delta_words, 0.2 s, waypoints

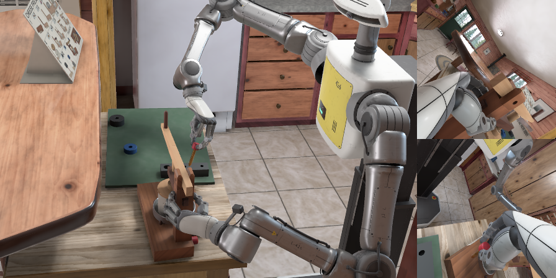R 13 983 1597, -24 93 -29, 69 -5 -72, 14, tips 16 35 134, 25 64 135, 6 67 136, -11 46 60. L -20 975 1297, -24 -1 97, 97 0 24, 42, tips 14 -22 134, 27 -80 135, 7 -80 135, -11 -81 131. Base. Camera 1163, 3 52 86, 100 -5 0

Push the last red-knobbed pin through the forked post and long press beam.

R right 12 up 8 near 25 tipnear 7 cw 5 tipleft 4 close 13t501526490i498488495m500485493r500499501 L right 1 down 7 tipnear 1 close 14t503466490i496521495m499512497r500505499 B500501500
